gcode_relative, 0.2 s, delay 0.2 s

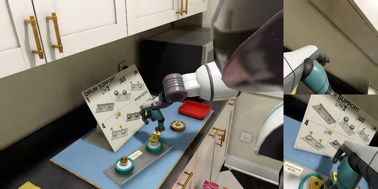R 591 -502 1018, -1 0 -100, 94 -34 -1, 33, tips 24 21 137, 24 95 139, 9 54 92. L 661 119 1156, 31 -93 -22, -94 -25 -25, 119, tips 21 13 152, 30 -130 154, 6 -130 154. Camera 147 220 1591, 51 -74 -44, -84 -55 -4

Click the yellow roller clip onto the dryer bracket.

T1 G91 G1 X-2.2 Y-28.0 Z-25.0 A0.3 B-0.5 C-0.4 S33.3
